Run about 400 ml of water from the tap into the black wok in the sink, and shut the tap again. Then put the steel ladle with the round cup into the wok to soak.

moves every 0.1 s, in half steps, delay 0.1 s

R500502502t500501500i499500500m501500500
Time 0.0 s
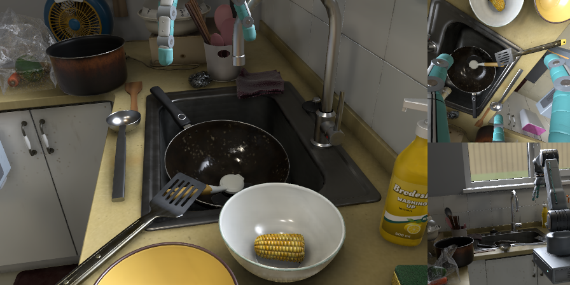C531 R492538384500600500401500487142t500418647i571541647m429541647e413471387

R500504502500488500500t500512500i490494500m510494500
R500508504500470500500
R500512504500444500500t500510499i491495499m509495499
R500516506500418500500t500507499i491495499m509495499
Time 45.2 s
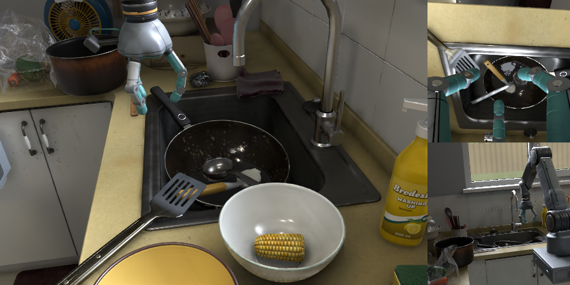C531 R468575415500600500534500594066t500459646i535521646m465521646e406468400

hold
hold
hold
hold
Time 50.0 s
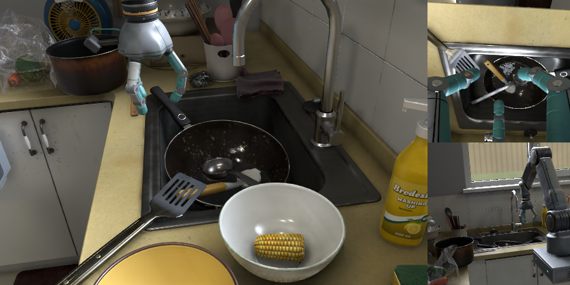C531 R468575415500600500534500594066t500459646i535521646m465521646e406468400

hold
hold
hold
hold
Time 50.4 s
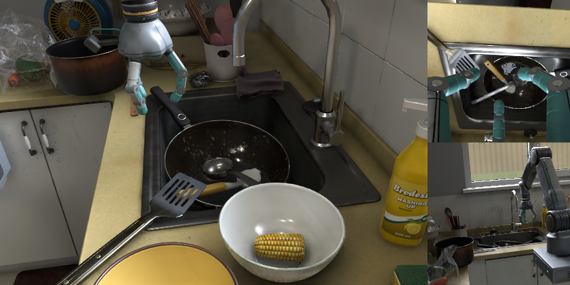C531 R468575415500600500534500594066t500459646i535521646m465521646e406468400

hold
hold
hold
hold
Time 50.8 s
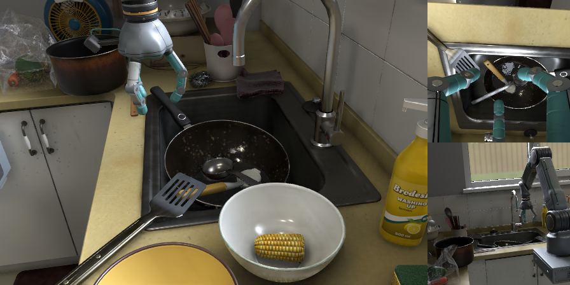C531 R468575415500600500534500594066t500459646i535521646m465521646e406468400

done
